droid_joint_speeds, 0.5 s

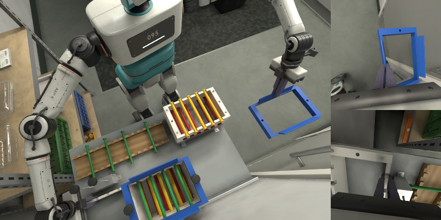R joints 74 63 -99 41 -67 72 -105, 466 -591 25, 3 17 -98, -98 20 0, 10. L joints 114 62 -124 89 -83 58 -78, 567 398 178, 33 -7 -94, 92 -19 34, 5. Torso joints 382. Base. Camera 589 -220 912, -33 18 -93, 56 82 -4

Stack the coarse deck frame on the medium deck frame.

[0.13, 0.08, 0.00, 0.12, -0.08, 0.09, 0.07, 1.00, 0.00, 0.01, 0.00, 0.00, 0.00, 0.00, 0.00, 1.00, 0.000, 0.000, 0.000, 0.000]
